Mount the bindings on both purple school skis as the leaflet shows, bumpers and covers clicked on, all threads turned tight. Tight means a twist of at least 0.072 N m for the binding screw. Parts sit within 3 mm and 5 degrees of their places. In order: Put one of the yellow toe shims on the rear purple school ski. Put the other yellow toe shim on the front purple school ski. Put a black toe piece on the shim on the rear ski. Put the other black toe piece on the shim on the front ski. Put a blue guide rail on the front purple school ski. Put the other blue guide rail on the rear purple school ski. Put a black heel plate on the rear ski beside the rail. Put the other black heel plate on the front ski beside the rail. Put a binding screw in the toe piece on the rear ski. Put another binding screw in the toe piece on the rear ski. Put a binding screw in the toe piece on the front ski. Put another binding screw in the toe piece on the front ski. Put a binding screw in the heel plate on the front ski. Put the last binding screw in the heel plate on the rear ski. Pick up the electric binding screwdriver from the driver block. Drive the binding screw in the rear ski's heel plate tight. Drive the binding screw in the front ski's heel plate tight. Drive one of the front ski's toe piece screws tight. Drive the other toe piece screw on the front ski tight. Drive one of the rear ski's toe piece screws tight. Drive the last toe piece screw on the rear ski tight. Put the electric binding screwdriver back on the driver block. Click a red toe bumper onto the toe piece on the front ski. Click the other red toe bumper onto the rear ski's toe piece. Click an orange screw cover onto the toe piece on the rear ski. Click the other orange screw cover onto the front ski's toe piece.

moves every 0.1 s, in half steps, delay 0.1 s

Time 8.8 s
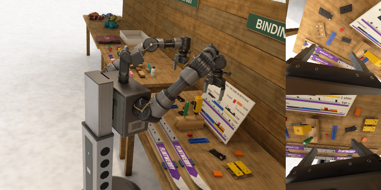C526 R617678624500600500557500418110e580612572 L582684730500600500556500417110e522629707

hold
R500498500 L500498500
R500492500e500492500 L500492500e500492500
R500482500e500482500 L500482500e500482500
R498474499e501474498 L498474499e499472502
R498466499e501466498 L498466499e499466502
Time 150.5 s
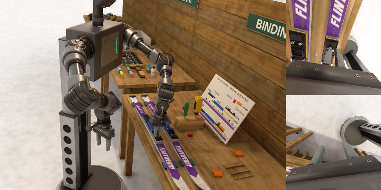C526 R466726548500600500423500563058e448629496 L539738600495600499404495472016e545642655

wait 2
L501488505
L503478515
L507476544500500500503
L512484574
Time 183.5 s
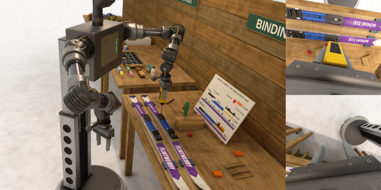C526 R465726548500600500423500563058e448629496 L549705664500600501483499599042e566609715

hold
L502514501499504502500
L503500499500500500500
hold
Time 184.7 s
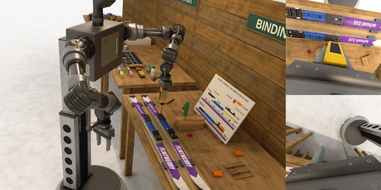C526 R466726548500600500423500563058e448629496 L549705664500600501478499598042e566609715

L500496500501490498500
L500494500500496500500
L500492500
L500492500
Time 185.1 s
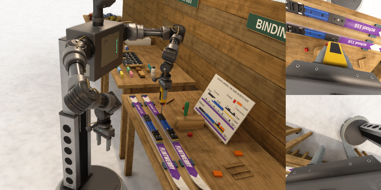C526 R466726548500600500423500563058e448629496 L549704664500600501471499596042e566609715

hold
hold
hold
L494492499
L483486497
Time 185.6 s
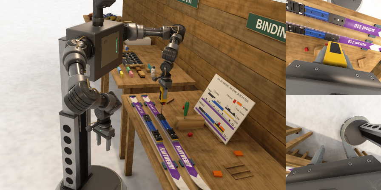C526 R466726548500600500423500563058e448629496 L549704664500600501471499596042e566608715

L456484488
L428486481
L406488475e502484425
L401488474499500502500e496474409
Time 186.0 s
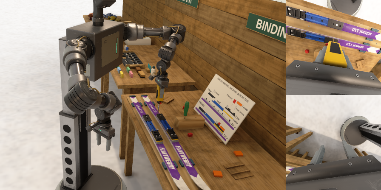C526 R466726548500600500423500563058e448629496 L539701661501600501471500596042e566607706

L423496480e492480419
L453506489
L480508498
hold
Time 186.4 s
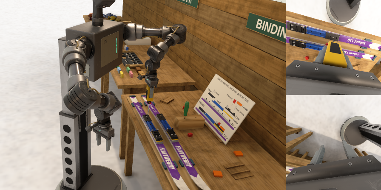C526 R465726548500600500423500563058e448629496 L525701657500600500471500596042e565605694

hold
hold
hold
hold
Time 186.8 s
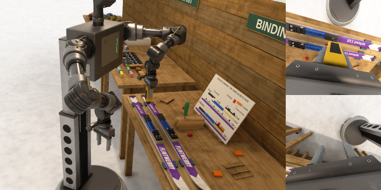C526 R466726548500600500423500563058e448629496 L525702658500600500471500596042e565605694

L498506496
L499514495
hold
hold
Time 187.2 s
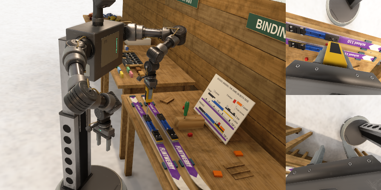C526 R466726548500600500423500563058e448629496 L525703657500600500471500596042e565607693

hold
hold
hold
L498502499
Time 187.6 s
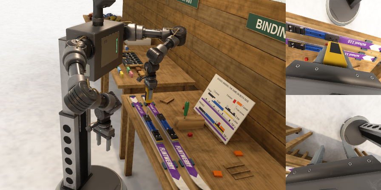C526 R466726548500600500423500563058e448629496 L525704657500600500471500596042e565607693

L498508499500502500500
L498512499
L500512500497502501500
L500512500497502501500
